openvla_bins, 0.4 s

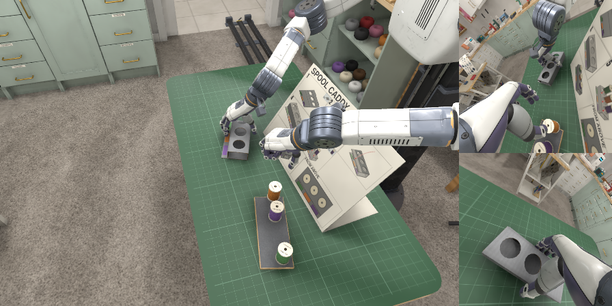R 38 -75 1086, 14 64 75, -99 3 16, 86, tips 16 -4 125, 21 97 126, 4 96 126, -13 96 122, -27 94 107. L 140 15 837, 4 65 76, 76 48 -45, 54, tips 15 -12 124, 24 -81 125, 6 -81 125, -10 -40 66, -21 -39 59. Base. Camera 1593, 0 -65 -76

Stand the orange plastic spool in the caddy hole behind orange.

127 99 101 128 128 128 237 128 128 128 128 128 128 128 128 128 128 128 128 128 129 127 126 143 135 127 120 124 145 128 128 128 128 128 128 128 128 128 128 128 128 128 128 128 128 128 128
